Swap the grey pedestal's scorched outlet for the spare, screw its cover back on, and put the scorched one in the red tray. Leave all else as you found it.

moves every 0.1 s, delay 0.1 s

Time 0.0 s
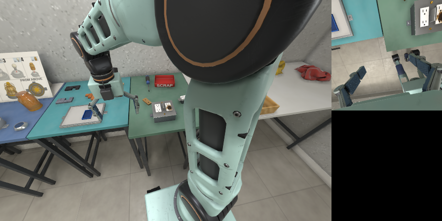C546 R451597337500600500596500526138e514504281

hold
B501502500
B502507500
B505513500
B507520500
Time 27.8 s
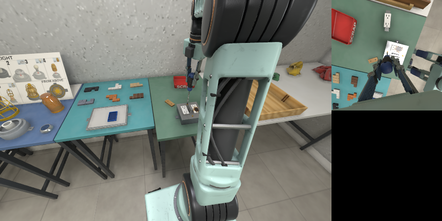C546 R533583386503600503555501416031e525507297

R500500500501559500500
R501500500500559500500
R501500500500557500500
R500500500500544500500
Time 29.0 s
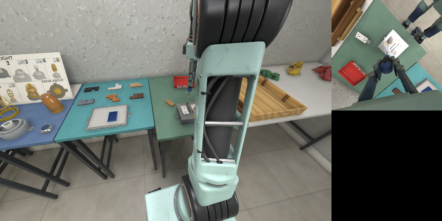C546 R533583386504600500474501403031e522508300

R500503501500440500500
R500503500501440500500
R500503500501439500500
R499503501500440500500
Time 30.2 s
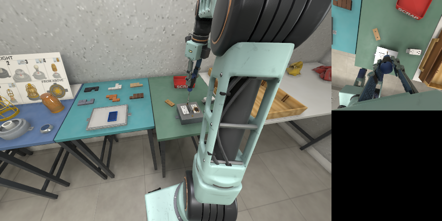C546 R533583386497600502569501573031e529508298

R500503500500439500500
R500503500500440500500
R500503500500439500500
R500503500500440500500
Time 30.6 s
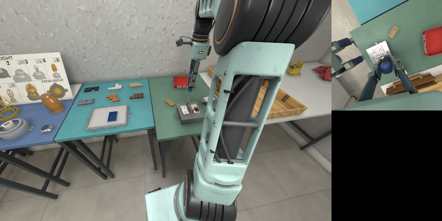C546 R533583386497600499487501599031e531508299

R500503500500442500500
R501503500500455500500
R501503501500469501500
R500503501500483500500
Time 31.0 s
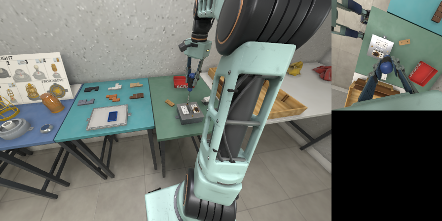C546 R533583386499600497424501565031e532509301

hold
hold
hold
R501500500
R500498500500501500500
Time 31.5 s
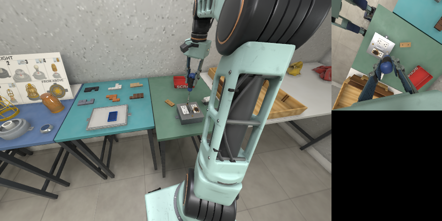C546 R533583386499600497418501557031e533509301

R500497500500509500500
R500498500500521500500
R500499500500538500500
R500500500500551500500
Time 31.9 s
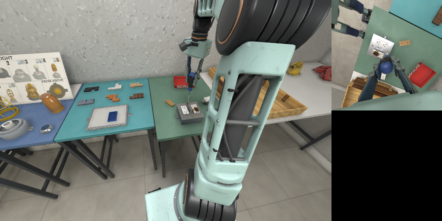C546 R533582386498600497428501569031e533509301

R499500499500557500500
R500500499500559500500
R500500500500559500500
R500500500500560500500
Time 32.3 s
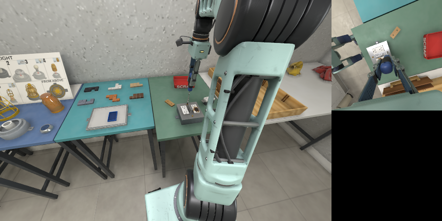C546 R533583386496600499501501600031e531508299

R499500500500560500500
R499499500500559500500
R499499501500559500500
R500500501500559500500
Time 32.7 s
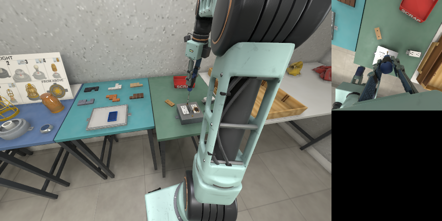C546 R533583386497600502578501563031e528507297

R500500500500559500500
R500500500500559500500
R500500500500559500500
R500500501500559500500
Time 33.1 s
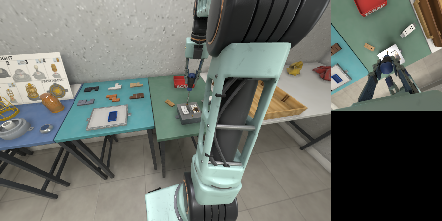C546 R533583386500600504598501479031e526507296

R500500501501560500500e499501502
R500500500501560500500
R501500500501559501500
R501500500500559501500
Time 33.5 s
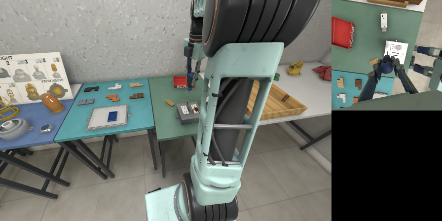C546 R533582386503600503546501411031e525507297

R501500500500559500500
R500500500500557500500
R500499500501544500500
R500500500500530500500
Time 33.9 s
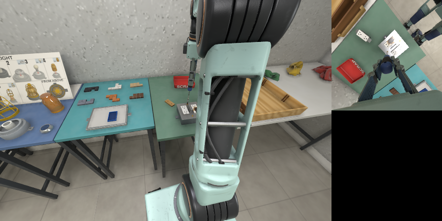C546 R533583386503600499461501408031e523508299

R500502500500515500500
R500504500500503499500
R500504501500491500500
R500502501500479500500
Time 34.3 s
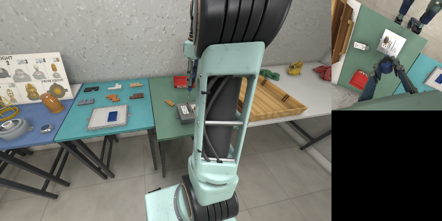C546 R533583386504600498438501421031e522509300

R500502501500462500500
R500502500501448500500
R500502500501441500500
R500502501500440500500
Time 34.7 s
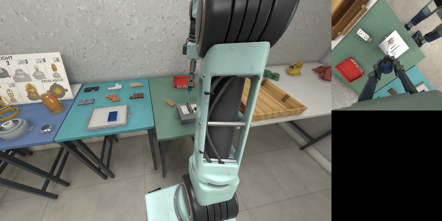C546 R533583386504600500485501401031e523508299

R499502501500440500500
R500503501500440500500
R500503500500439500500
R500503500500439500500
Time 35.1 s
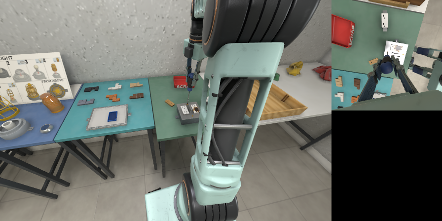C546 R533583386502600503566501425031e525507297

R500503500500440500500
R500503500500440500500
R500503501500440500500
R500503500500440500500
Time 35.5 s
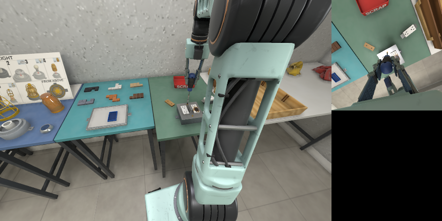C546 R533583386499600504600501504031e528507296

R500503500500440500500
R500503500500439500500
R500503500500439500500
R500503500500439500500
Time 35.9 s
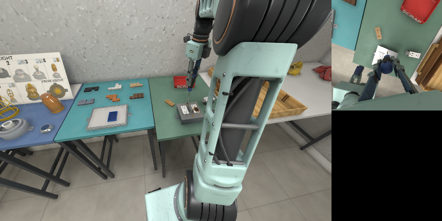C546 R533583386497600502560501580031e530508298

R500503500500439500500
R500503500500440500500
R500503500500440500500
R501503501500442500500
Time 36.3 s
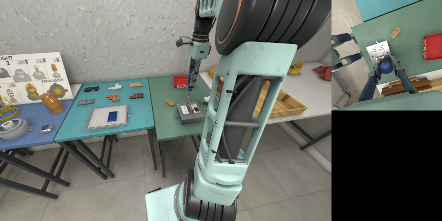C546 R533583386497600498476501597031e532508300

R501503501500454500500
R501503500500469500500
R500503500500484500500
hold
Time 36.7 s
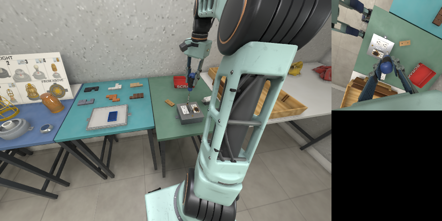C546 R533583386499600497421501561031e533509301

hold
R500500500
R500498500500501500500
R500498500500509500500
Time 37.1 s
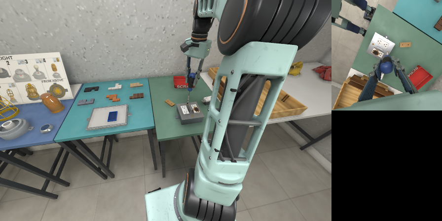C546 R533583386499600496418501558031e533509301

R500498500500520500500
R500499500500537500500
R500499500500552500500
R499500499500558500500
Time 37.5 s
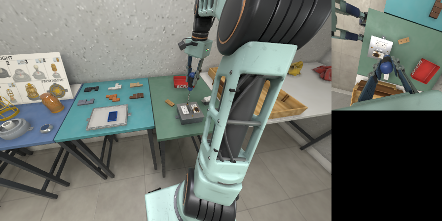C546 R533582386498600497440501580031e533509300

R499500500500559500500
R500500500500559500500
R500500500500559500500
R500500500500559500500
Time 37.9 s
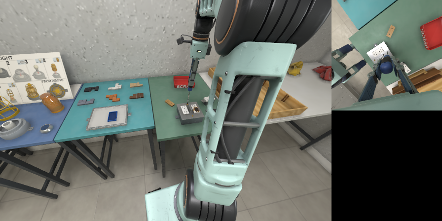C546 R533582386496600500523501597031e531508299

R499500500500559500500
R499499500500559500500
R499499501500559500500
R500500501500560500500
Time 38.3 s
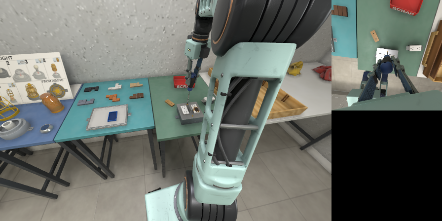C546 R533582386498600503590501545031e528507297

R501500500500560500500
R500500500500560500500
R500500500500559500500
R500500501500559500500
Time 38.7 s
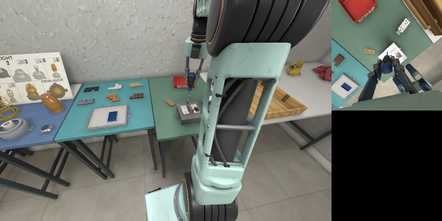C546 R533582386501600504591501458031e526507296

R500500500501559500500
R501500500501559500500
R501500500500560500500
R501500500500559500500
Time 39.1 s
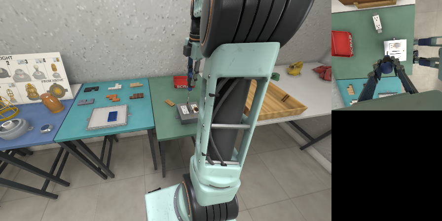C546 R533582386503600502525501403031e524508298

R500500500500556500500
R500499500501544500500
R500500500501529500500
R500502500500515500500
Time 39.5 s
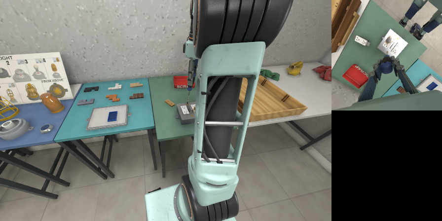C546 R533582386504600499448501414031e522509300

R500505500500504500500
R500504501500491500500
R500503501500479500500
R500503501500462500500
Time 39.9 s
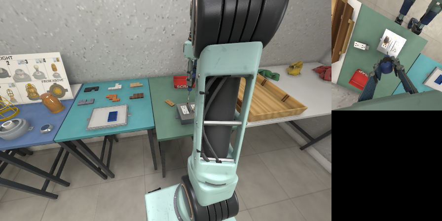C546 R533583386504600499442501419031e522509300

R500503501500447500500
R500503500501441500500
R500503500500440500500
R499503501500439500500
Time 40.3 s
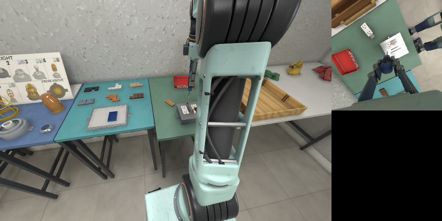C546 R533583386504600501506501400031e523508298

R499503501500439500500
R500503500500440500500
R500503500500440501500
R500503500500439500500
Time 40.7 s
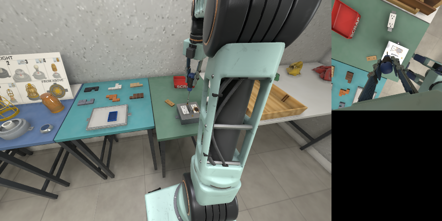C546 R533583386502600503581501442031e526507297

R499503500500439500500
R499503500500440500500
R500503500500440500500
R500503500500439500500
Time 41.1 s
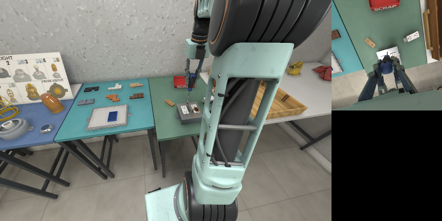C546 R533583386499600503597501526031e528507297

R500503500500439500500
R500503500500439500500
R500503500500440500500
R500503500500440500500
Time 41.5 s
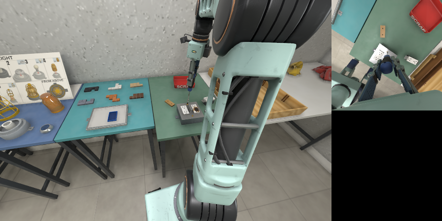C546 R533583386497600501540501592031e530508298

R500503500500440500500
R501503500500439500500
R501503501500442500500
R501503501500454500500
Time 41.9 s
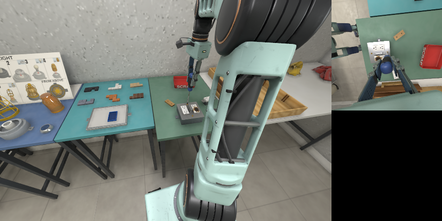C546 R533583386498600498455501589031e532509300

R500503500500470500500
R500503500500484500500
hold
hold
